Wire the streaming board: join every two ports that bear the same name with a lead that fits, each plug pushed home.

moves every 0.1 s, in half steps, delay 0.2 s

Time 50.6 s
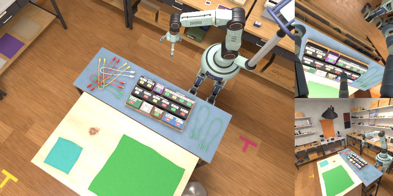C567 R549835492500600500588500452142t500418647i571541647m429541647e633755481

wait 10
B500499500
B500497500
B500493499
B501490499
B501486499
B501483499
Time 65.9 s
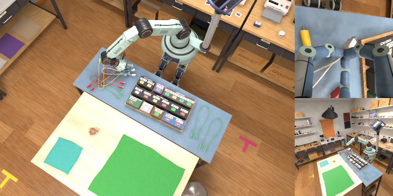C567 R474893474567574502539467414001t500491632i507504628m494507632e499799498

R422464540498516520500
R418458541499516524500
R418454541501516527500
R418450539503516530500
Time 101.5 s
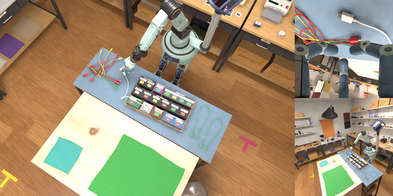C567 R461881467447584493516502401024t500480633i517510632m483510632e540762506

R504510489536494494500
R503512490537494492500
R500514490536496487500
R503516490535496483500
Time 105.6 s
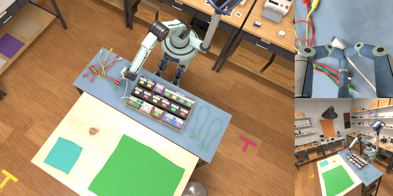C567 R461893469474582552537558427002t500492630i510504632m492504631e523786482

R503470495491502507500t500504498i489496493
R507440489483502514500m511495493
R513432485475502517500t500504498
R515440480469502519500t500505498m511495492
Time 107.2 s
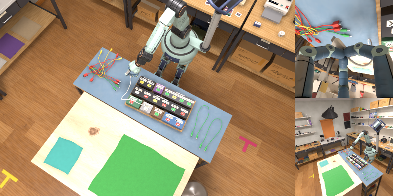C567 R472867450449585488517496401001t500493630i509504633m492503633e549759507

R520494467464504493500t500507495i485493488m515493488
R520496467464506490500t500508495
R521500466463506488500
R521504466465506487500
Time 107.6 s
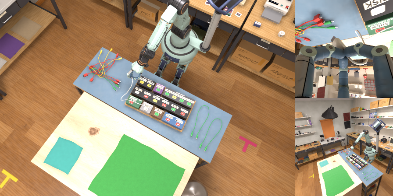C567 R477864442451581467512469406001t500493630i509504633m492504633e551757510

R521510468466504483500
R521514468467504480500
R521522468470504475500
R519528470472504474500
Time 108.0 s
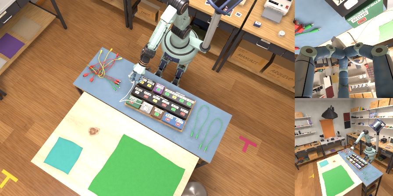C567 R481865434457574448503444417001t500494631i509504633m492504633e551758510

R516542472475506471500
R513554477479506470500
R508550484490502480500
R502534493498500491500
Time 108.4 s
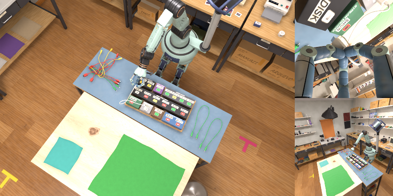C567 R485869428467570436491430429001t500494631i509504633m492504633e545761505

R502518499
hold
hold
Rt500507495i486493489m514493489
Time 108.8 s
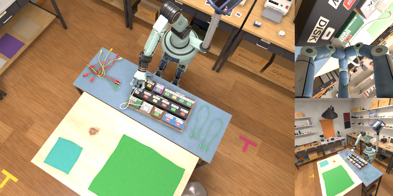C567 R487879425474569433480428434001t500494631i509504633m492504633e539765500

Rt500506496
R501502502499508498500t500505497i488495491m512494491
R502502503498518497500
R505502503499522496500
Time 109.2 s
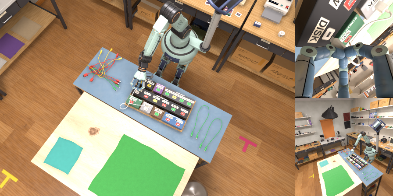C567 R487879425474569433480428434000t500494631i509503633m492503633e539765500

R505502503499520496500
R504506502499514496500
R500510500499506498500
R496510498
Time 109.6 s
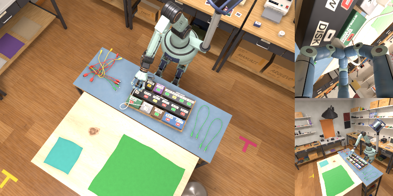C567 R487879425468569435470428437001t500494631i509503633m492503633e541764500

R493508498
R496506498
R497506500
R499508498
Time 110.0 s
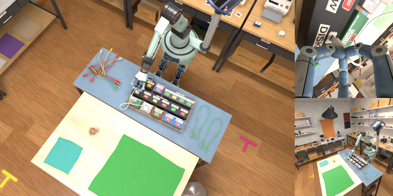C567 R487881425466569436467428439001t500494631i509504633m492504633e540765498

R500510500
R501512502m513494491
R501516502t500506496i486493489m514493489
R501520502t500507495i484492487m516491487
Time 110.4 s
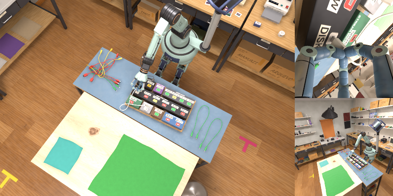C567 R486882425466569436467428440001t500494631i509504633m492504633e539766497

R501522502t500507495i484491487
R501522502
hold
R500514500
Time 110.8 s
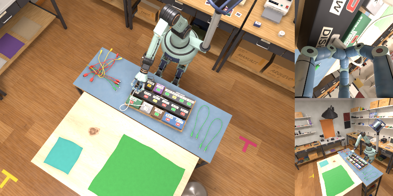C567 R486884425466568436467427440001t500495630i509505633m492506633e538767496

hold
hold
R500506500
R500498500
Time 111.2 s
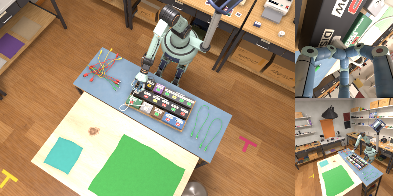C567 R487885425466568436467427440001t500495630i509506633m492506633e538767496

R500496500t500503497i489493490m511493490
R501494502t500497500i497498496m503498496
R501492504t500486503i507505499m492505499
R502490506t500486503i509507500m490507500
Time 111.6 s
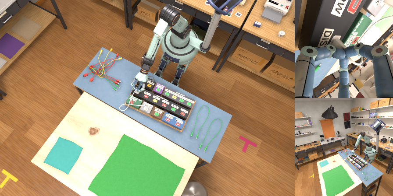C567 R487884425466569436467428439001t500494631i509504634m492505633e539767497

R505484509t500490501i509507500
R508478514i504503501
R512466521i501501500m499500500
R513454526
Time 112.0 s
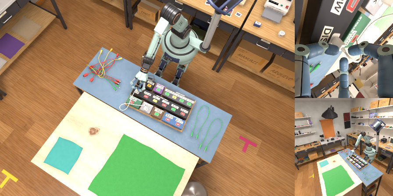C567 R487882426466569436467428439022t500480633i516509633m484510633e540765499

R505452526504500505500
R494456528507500509500
R477462538516498518500
R461470548526498520500
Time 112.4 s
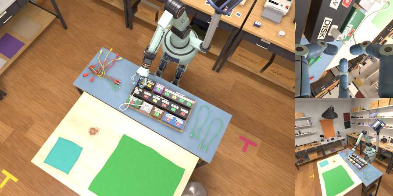C567 R489873432465569437468428439024t500480632i518510633m482510633e547760506

R452476553532498518500
R449484552534498517500
R444490554535500516500
R444492554538500513500
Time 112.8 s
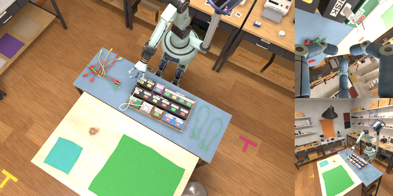C567 R482866442457574448478435427024t500480632i517510633m483510633e552756513

R442496556539500508500
R439498555538500503500
R438502557540500502500
R438504557540500499500
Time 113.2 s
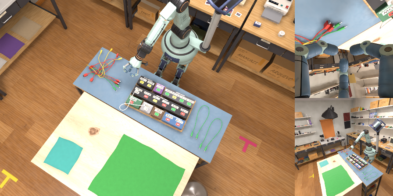C567 R470865454449580468484455412024t500480632i517510633m483510633e551756514

R438508557539500498500
R436510555539500495500
R435512556539500492500
R436514558538500490500
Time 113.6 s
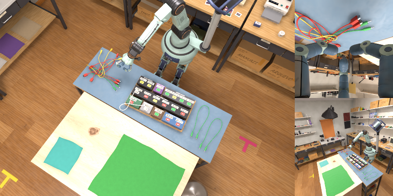C567 R457866467450586492485482403024t500480632i517510633m483510633e545759510

R436518558537500489500
R433520557536502484500
R432522559535502483500
R431526561534500481500
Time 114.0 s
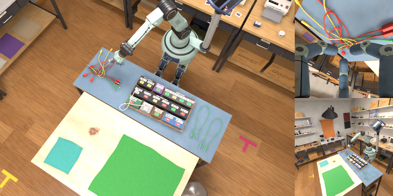C567 R444869480457589516485510402024t500480632i517510633m483510633e533765505

R431528564531500478500
R429532565529502475500
R428538567527502473500
R429544568525502473500
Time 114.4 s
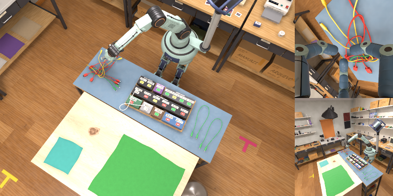C567 R431873492469588535488533406024t500480632i517510633m483510633e516777502

R432552569522502473500
R439558565517502474500
R457558549511502481500
R478548530507502489500
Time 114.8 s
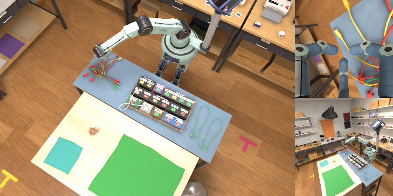C567 R415883509491584554496554416024t500480632i517510633m483510633e497799502

R491528515
hold
R500500500
hold
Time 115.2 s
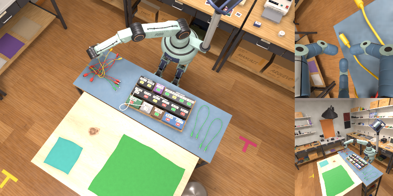C567 R409893516500581558501558419024t500480632i517510633m483510633e488816504

R501502502
R499518511497502500500
R497534522497504500500
R499544524
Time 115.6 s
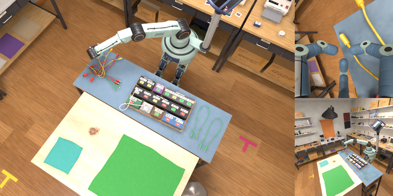C567 R409893517500581559501559419024t500480632i517510633m483510633e488816504

R501542517498502501500
R502530509
R500516503
R500512503
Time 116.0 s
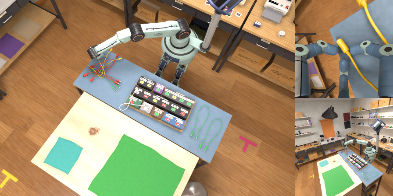C567 R409901521501582557499557418024t500480632i517510633m483510633e486819506

Rt500505501i496499501m504500501
Rm504500501
Rt500505500m504500501
Ri495499500m505500500
